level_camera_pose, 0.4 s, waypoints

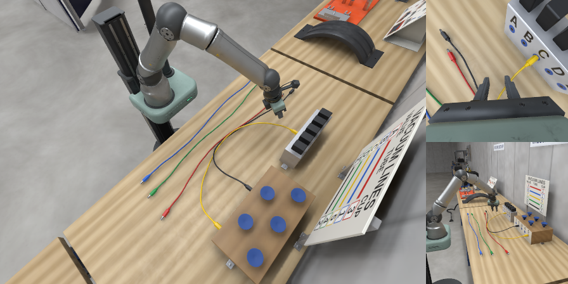R 248 727 571, 37 93 8, 23 0 -97, 34. Base. Camera 822, -5 86 51, 100 6 0
R562682393537593508523500403034 B500500500

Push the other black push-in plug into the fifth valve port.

R582683426530593523560500420034
